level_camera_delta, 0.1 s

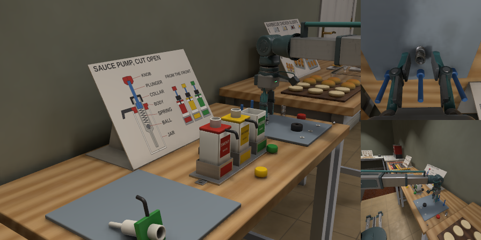R 298 372 1300, 0 100 0, -60 0 -80, 36. Base. Camera 425, 0 29 96, 100 1 0

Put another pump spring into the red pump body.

R500500500501500500464 B500500500
